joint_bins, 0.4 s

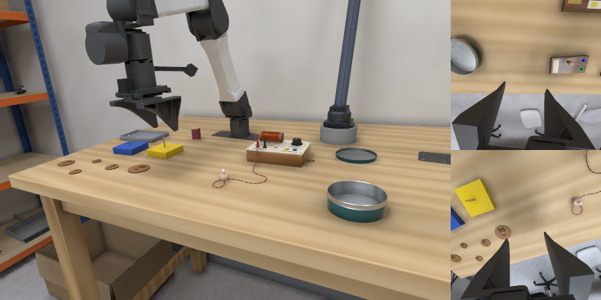R joints 1 25 76 80 90 4, 395 -292 937, -1 0 -100, 6 100 0, 67. L joints 1 25 76 80 90 -4, 399 297 932, -1 -1 -100, 8 100 -1, 75. Camera 846 196 1077, -77 -55 -31, -56 82 -7

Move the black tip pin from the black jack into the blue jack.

150 109 151 122 129 103 185 128 128 128 128 128 128 255
